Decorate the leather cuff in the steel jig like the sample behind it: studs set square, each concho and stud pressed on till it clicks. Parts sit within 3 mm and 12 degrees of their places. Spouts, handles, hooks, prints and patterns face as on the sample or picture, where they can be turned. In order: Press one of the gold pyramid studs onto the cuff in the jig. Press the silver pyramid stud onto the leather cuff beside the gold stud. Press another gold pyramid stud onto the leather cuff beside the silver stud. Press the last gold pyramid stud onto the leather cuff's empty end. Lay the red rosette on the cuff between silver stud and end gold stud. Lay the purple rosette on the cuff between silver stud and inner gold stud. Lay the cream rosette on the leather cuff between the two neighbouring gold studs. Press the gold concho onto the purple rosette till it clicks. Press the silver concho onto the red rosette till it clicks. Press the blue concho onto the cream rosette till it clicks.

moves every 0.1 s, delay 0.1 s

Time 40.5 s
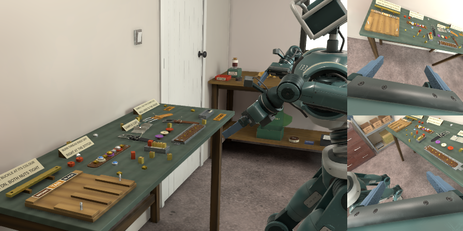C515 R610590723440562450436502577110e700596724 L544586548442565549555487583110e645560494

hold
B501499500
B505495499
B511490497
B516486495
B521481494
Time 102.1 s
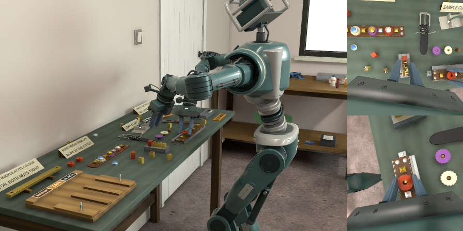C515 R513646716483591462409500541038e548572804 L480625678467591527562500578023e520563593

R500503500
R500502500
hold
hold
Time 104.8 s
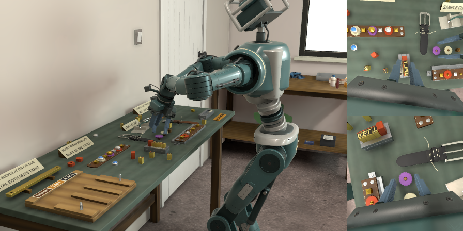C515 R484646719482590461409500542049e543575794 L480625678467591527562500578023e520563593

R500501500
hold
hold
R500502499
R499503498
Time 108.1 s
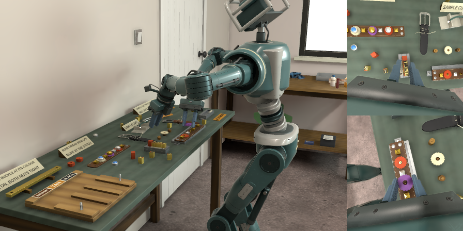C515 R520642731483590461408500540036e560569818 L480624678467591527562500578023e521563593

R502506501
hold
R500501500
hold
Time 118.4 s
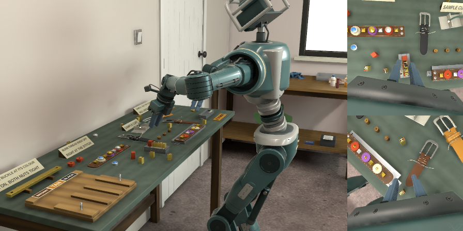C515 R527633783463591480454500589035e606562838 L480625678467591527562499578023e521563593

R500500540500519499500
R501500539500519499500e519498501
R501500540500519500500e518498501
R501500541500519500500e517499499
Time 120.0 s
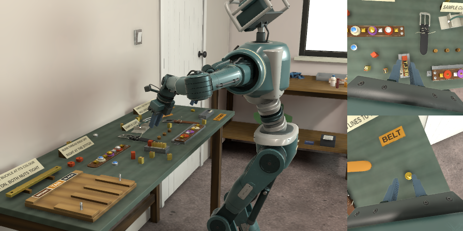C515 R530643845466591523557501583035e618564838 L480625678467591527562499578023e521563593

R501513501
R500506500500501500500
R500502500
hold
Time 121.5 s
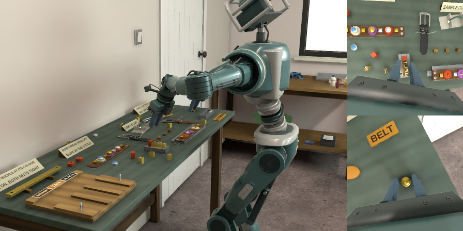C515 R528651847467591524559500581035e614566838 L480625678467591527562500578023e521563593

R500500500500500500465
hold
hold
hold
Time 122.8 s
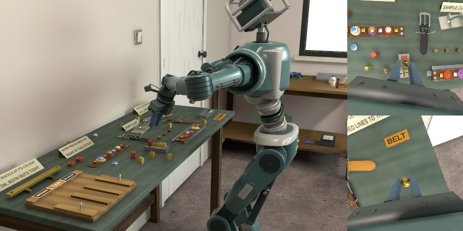C515 R527635838463591518545500589023e619563838 L480625678467591527562500578023e521563593

R496492447500484500500e493496502
R496499444500484500500e486498501
R496501444500485500500e483500501
R496500444500485500500e479499500
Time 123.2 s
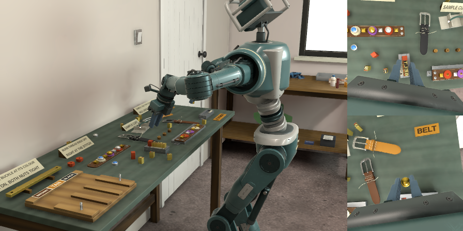C515 R526633819460591511525500597023e617562838 L480625678467591527562500578023e520563593

R496500444500484500500e475499500
R496500443500484500500e471500499
R497501444499485500500e468502497
R497500444499485500500e464500494
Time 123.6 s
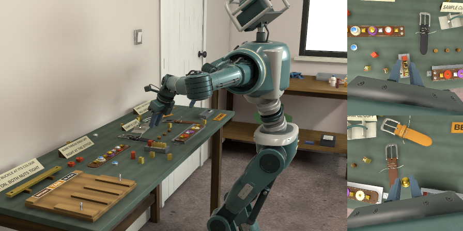C515 R524633792459591501501500600023e603562838 L480625678467591527562500578023e520563593

R496500444500484500500
R496500444500484500500
R497500444500484500500
R497500445500485500500e455501482
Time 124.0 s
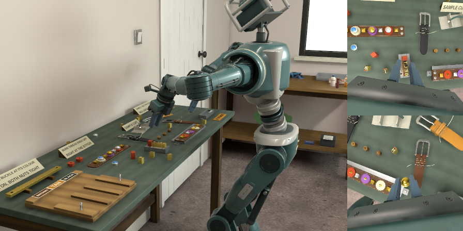C515 R522633768460591491478499597023e585563833 L480625678467591527562500578023e520563593

R497500444500485500500e454501478
R496500444499484500500e456501475
R497503446499484500500
R497511450500485500500
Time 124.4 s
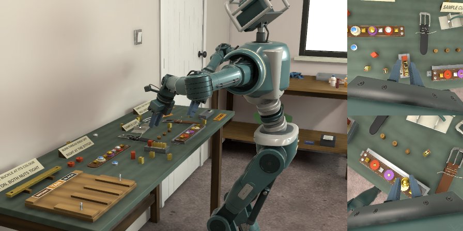C515 R520633747462591483459500591023e570563826 L480624678467591527562500578023e520563593

R498520456500486500500
R498523473499490500500
R499520490499494500500
R500513499
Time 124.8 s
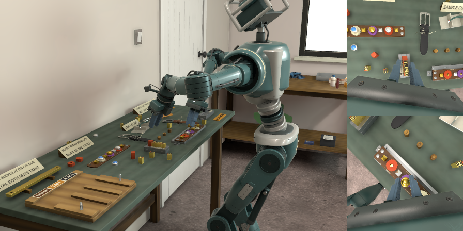C515 R519642732466591476443500582023e557570815 L480625678467591527562500578023e520563593

R500507500e499501499
hold
hold
hold
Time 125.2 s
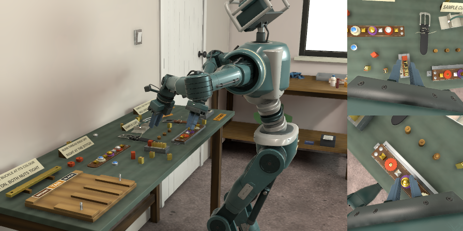C515 R519644732466591476443500582023e557571815 L480625678467591527562500578023e520563593

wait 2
R500502501
R501505501
R501506501
R500506501
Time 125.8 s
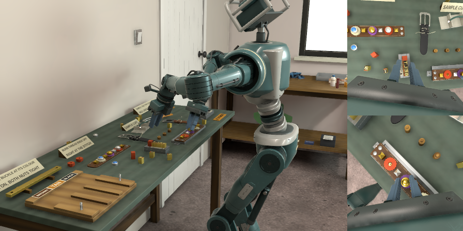C515 R520645732466591476443500582023e557572815 L480625678467591527562500578023e521563593

R499506500
R500506500
R500509500
R500512501
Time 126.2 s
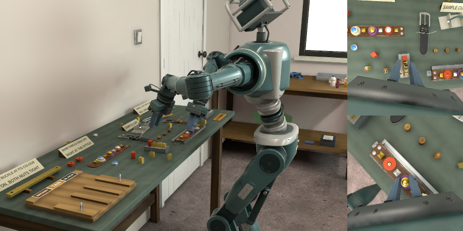C515 R519646732466591476442500582023e558573815 L480624678467590527562500578023e520563593

R500515501
R500517501
hold
hold
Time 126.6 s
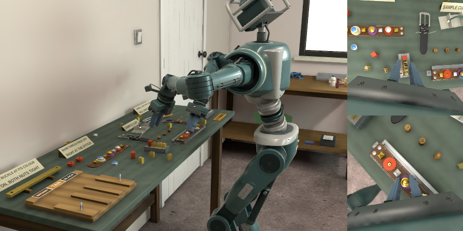C515 R519646732464590475442500582023e558573815 L480624678467590527562500578023e520563593

R501512501
R501508501
R501504501
R501500501501500498510
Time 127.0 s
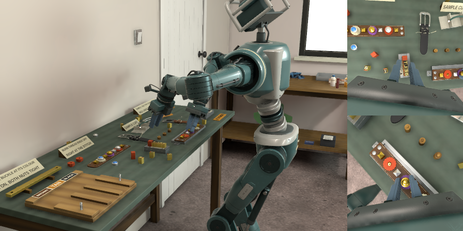C515 R519646732465591475442500582023e558573815 L480625678467591527562499578023e520563593

R500499501501500499508
hold
hold
hold
hold
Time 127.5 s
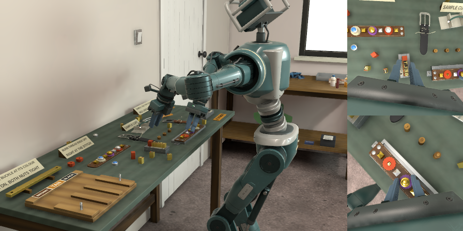C515 R519646732466591476442500582031e558573815 L480624678467591527562500578023e521563593

R500497499
R499493499
R499491499
R499492499e498491500
R499495500
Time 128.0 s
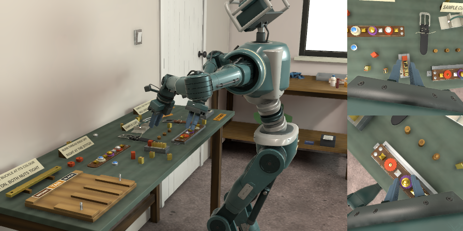C515 R519644732466591476442500582031e557572815 L480624678467591527562500578023e521563593

hold
hold
R500500500500500500478
hold
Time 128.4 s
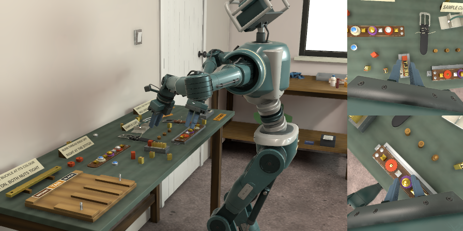C515 R519642732466591476442500582031e557570815 L480625678467591527562500578023e521563593

hold
hold
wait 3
R500501500
hold
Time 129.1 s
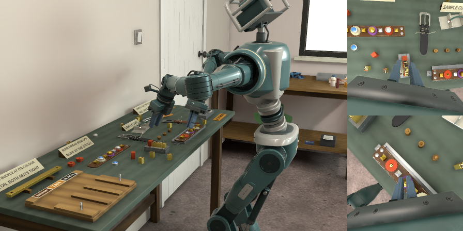C515 R519642732466591476442500582008e557570815 L480625678467591527562500578023e521563593

R500503500
R500505500
R500507500
R501509500
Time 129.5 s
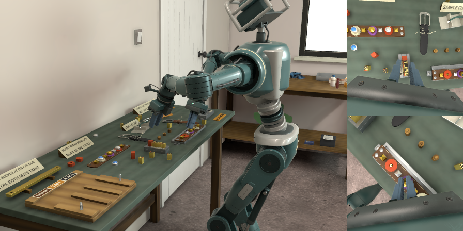C515 R519643732466591476442500582008e557570815 L480624678467591527562500578023e521563593

R501512500
R501514500
R501517501
R501519501
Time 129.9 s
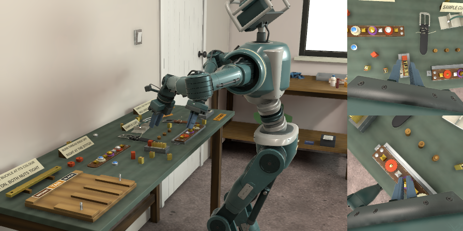C515 R519643732465590476442499582008e557571815 L480624678467590527562500578023e520563593

R501519501
hold
hold
R500514501 L494501503
R501507501501501497522 L488501507
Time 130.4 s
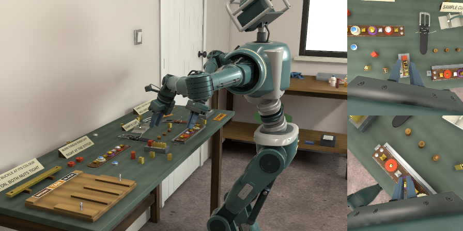C515 R519643732464590475442499582008e557571815 L480624678467590527562500578023e520563593

R501493501501502498500 L479502514500499501500
R502477500500503499500e499484501 L472503520501498502513
R502461508500507500500e505473508 L464503526502497503500
R504456519500511500500 L459504529502496503500e468498533
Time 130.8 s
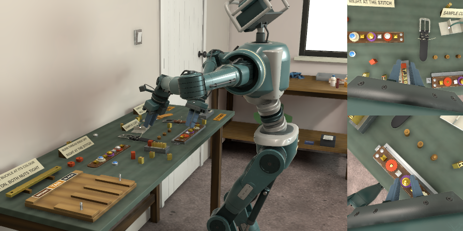C515 R519637733465591477445500584030e558565816 L471626684465590527561500579031e511564601

R507466533500513500500 L456504531501496503500
R510479544500513500500 L455504532502496503500
R512491550500513500500 L456505531502496503500
R512498552500513500500 L456505531502496503500
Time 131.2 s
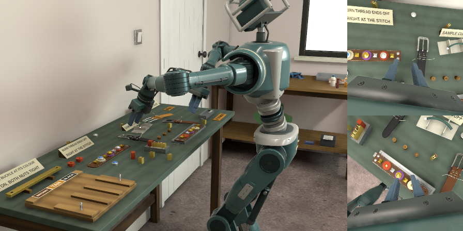C515 R522624748461591484462500592030e573559827 L452628697460588527556500583036e499564616

R512501552500513500500e551498525 L456505531502496503500e480503539
R512501552500513500500e553497521 L455505531502496503500
R512500552500513500500 L455504531502496503500
R512501553500513500500 L456505531502496503500
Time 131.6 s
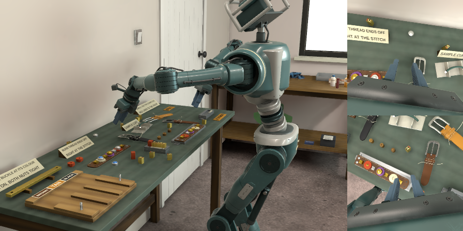C515 R528624770459591491480500598030e595559836 L433630711456586526551500586036e491566634

R512501553500513500500 L457508530502496503500
R512500552500512500500 L458512529501497503500
R510500546501511500500 L463522525501497503500
R508500539501510500500 L472531519502496503500
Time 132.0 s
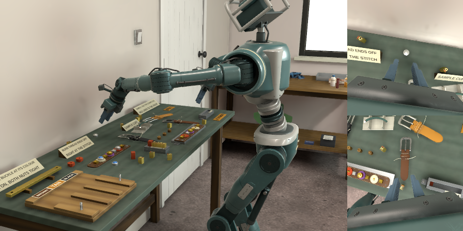C515 R533624789458591498496501600030e613560838 L418633722452584526547500588036e489570650

R506500527500507500500 L484532509
R504500517500504500500 L493524503501499502500
R502500507 L498514499
L500508499
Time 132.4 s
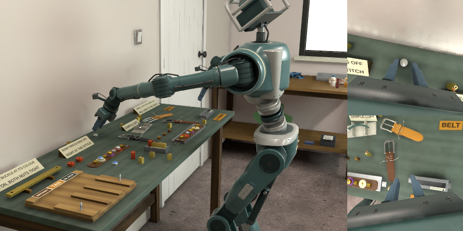C515 R536624802458591503507500600030e624562837 L410646727448582526544499590036e490579664

hold
L500501500
hold
hold
hold
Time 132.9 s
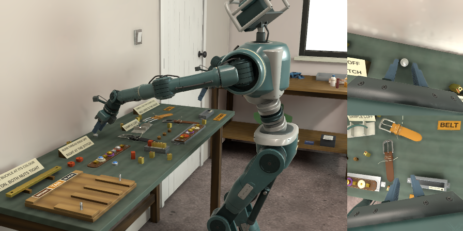C515 R536624802458591503507500600030e624562837 L410647727448581526544500590036e490579664

L499503500
L497505501
L495509503
L494512504
L495511503
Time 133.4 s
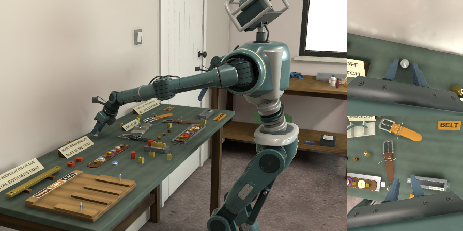C515 R536624802458591503507500600030e624562837 L408649728448582526544500590036e492582669

L496507502
L498503501
hold
hold
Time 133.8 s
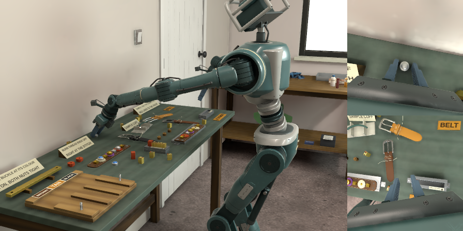C515 R536624802458591503507500600030e624562837 L407652729448581526544500590036e493583672

L500500500500499500464
hold
L500500500500500500500
hold
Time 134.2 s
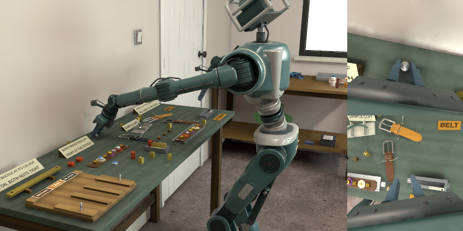C515 R536624802458591503507500600030e624562837 L407652729448581525544500590024e493583672

hold
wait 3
L500494500
L500486500500501500500
L503474500500505500500
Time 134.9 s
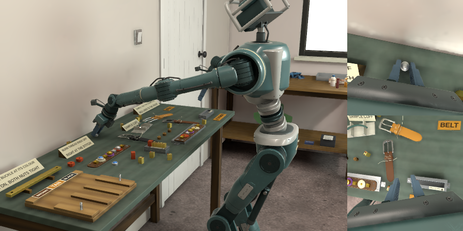C515 R536624802458591503507500600030e624562837 L407650729448581526544500590023e492582671

L508465500500508500500
L521463499500511500500
L536468497500513500500
L548480495500514500500
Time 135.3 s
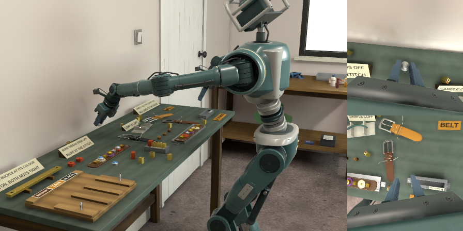C515 R536624802458591503507500600030e624562837 L415635728452581533557500582023e489573654

L554491495500514500500e503487454
L557500495499514499500
L558501496499515499500
L558502496500515499500
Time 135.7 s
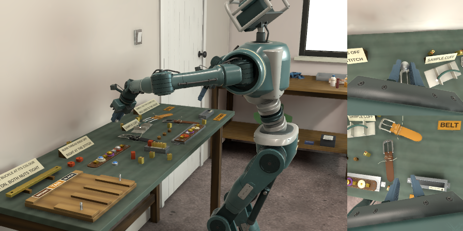C515 R536624802458591503507500600030e624562837 L436633726459581541570500571023e490570640

L558502495500514500500
L559502495500514500500e509499475
L559502495500515500500e509497477
L558502496500515499500
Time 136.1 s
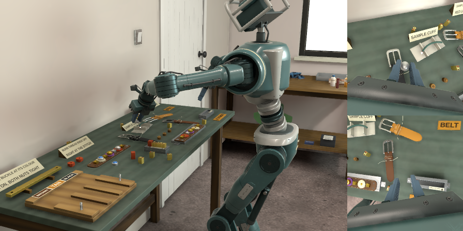C515 R536624802458591503507500600030e624562837 L463633723469581549585500553023e495569625

L558502495499515499500
L559502495499514500500
L559502495500514500500e507501487
L558502495500514499500e506501490
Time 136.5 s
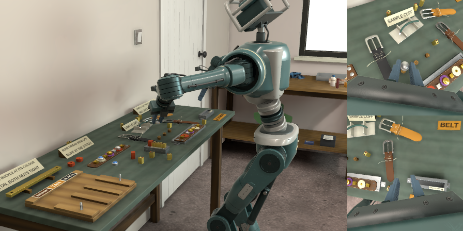C515 R536624802458591503507500600030e624562837 L485633721478581554593501537023e497570620

L557503495500515499500e505503493
L555511495499515500500e503509497
L549519496500514500500e502513500
L532522498500510500500e501513502
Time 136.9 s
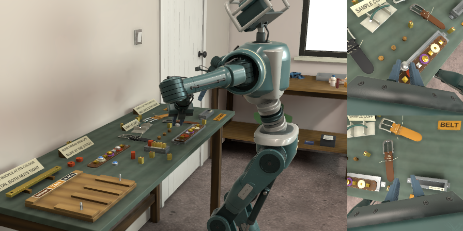C515 R536624802458591503507500600030e624562837 L511637719492582557599500514023e499573617

L514522499500506500500e501512503
L503516500e500507502
L500508500
hold
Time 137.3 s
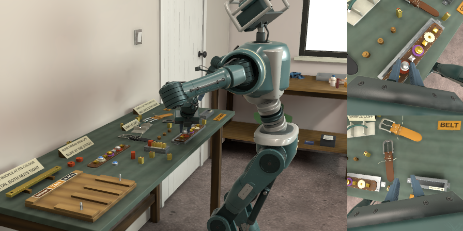C515 R536624802458591503507500600030e624562837 L515643719495581558600500508023e500576617

L500501500
hold
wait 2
L501501499
L502502499
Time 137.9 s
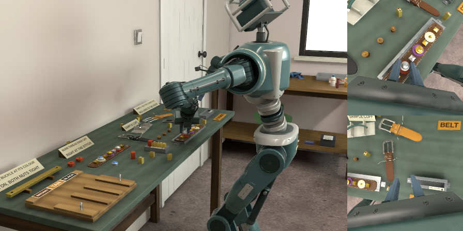C515 R536624802458591503507500600030e624562837 L515644719495581558600500509023e500577618

L502503499
L501504500
L500505500
L500505500
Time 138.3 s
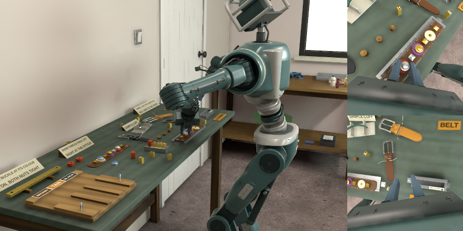C515 R536624802458591503507500600030e624562837 L516645718495581558600500509023e500577617

L500506500
L500508500
L500510499
L500513499
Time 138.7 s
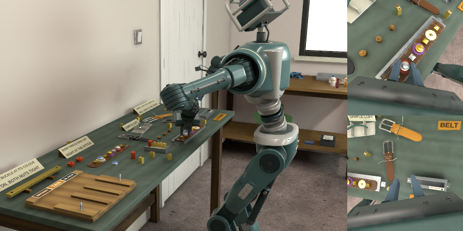C515 R536624802458591503507500600030e624561837 L516646718494581559600501508023e500578617

L500516499
L500518499
L499519499
hold
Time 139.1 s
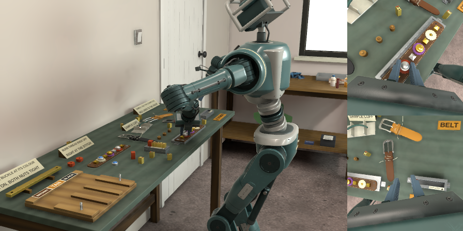C515 R536624802458591503507500600030e623561837 L516646718494580560600501508024e501579617

hold
L500513499
L500509499
R499500501 L500504499
L500500499497500499510
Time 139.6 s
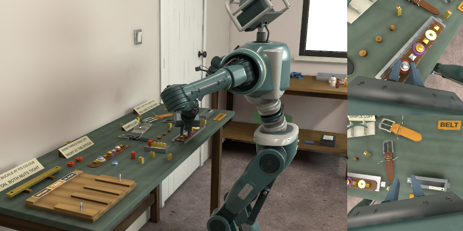C515 R536624802458591503507500600030e624562837 L516646718495580560600501508023e501579617

L500499499498500499508
hold
hold
hold
